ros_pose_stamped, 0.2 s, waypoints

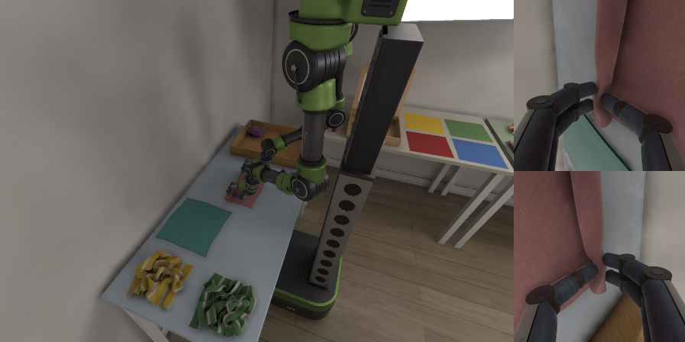R 427 -95 833, 79 0 -61, 61 0 79, 5, tips 0 -10 143, 12 12 146, -12 12 146. L 425 93 832, 79 0 -62, -62 0 -79, 4, tips 0 9 143, 12 -12 146, -12 -12 146. Base. Camera -20 869 1760, 27 -70 -66, -93 -36 0
right_pose: {position: {x: 0.4267, y: -0.0947, z: 0.8330}, orientation: {x: 0.634, y: 0.637, z: 0.311, w: 0.310}}
right_gripper: {position: 0.0051}
right_thumb: {thumb_x: 0.0000, thumb_y: -0.0102, thumb_z: 0.1435}
right_index: {index_x: 0.0115, index_y: 0.0116, index_z: 0.1459}
right_middle: {middle_x: -0.0115, middle_y: 0.0123, middle_z: 0.1460}
left_pose: {position: {x: 0.4252, y: 0.0926, z: 0.8322}, orientation: {x: -0.638, y: 0.634, z: -0.308, w: 0.309}}
left_gripper: {position: 0.0042}
left_thumb: {thumb_x: 0.0000, thumb_y: 0.0094, thumb_z: 0.1431}
left_index: {index_x: 0.0115, index_y: -0.0116, index_z: 0.1458}
left_middle: {middle_x: -0.0115, middle_y: -0.0122, middle_z: 0.1463}
base: {forward: 0.0000, left: 0.0000, turn_left: 0.000}

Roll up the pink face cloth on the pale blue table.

right_pose: {position: {x: 0.4272, y: -0.0943, z: 0.8325}, orientation: {x: 0.634, y: 0.637, z: 0.312, w: 0.310}}
right_gripper: {position: 0.0000}
right_thumb: {thumb_x: 0.0000, thumb_y: -0.0092, thumb_z: 0.1435}
right_index: {index_x: 0.0115, index_y: 0.0086, index_z: 0.1449}
right_middle: {middle_x: -0.0115, middle_y: 0.0095, middle_z: 0.1452}
left_pose: {position: {x: 0.4250, y: 0.0926, z: 0.8322}, orientation: {x: -0.638, y: 0.638, z: -0.305, w: 0.304}}
left_gripper: {position: 0.0028}
left_thumb: {thumb_x: 0.0000, thumb_y: 0.0098, thumb_z: 0.1445}
left_index: {index_x: 0.0115, index_y: -0.0108, index_z: 0.1458}
left_middle: {middle_x: -0.0115, middle_y: -0.0098, middle_z: 0.1460}
base: {forward: 0.0003, left: -0.0002, turn_left: 0.000}
